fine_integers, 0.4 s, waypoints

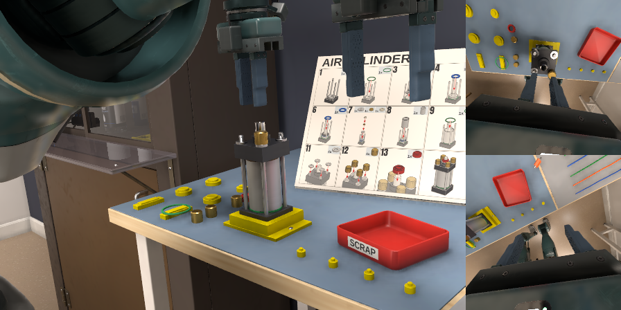R 364 -249 250, 1 -1 -100, -24 -97 0, 82. L 436 29 222, 0 0 -100, -13 -99 0, 26. Base. Camera -113 -530 310, 65 73 -22, 73 -68 -8
36378,-24912,25047,31122,-3806,158,8200,43594,2918,22200,-31301,2052,-32,2617,0,0,0

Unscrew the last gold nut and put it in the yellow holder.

36386,-24886,25016,31124,-3805,155,8200,42616,564,20153,-28955,12034,50,2616,-4,-2,1
